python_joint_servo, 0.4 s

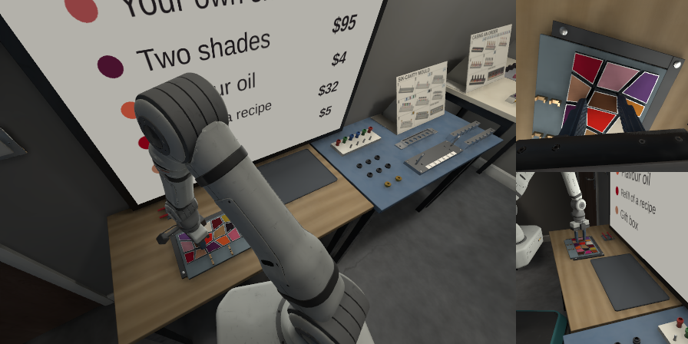R joints -43 40 124 0 17 94, 372 286 31, 0 0 -100, 78 63 -1, 43. Torso joints 484. Base. Camera 1 137 774, 66 -11 -74, -17 -99 0
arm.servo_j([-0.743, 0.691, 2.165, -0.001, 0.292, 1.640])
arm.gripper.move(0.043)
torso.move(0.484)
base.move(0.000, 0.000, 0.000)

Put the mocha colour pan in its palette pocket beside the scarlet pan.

arm.servo_j([-0.744, 0.698, 2.164, 0.000, 0.285, 1.640])
arm.gripper.move(0.033)
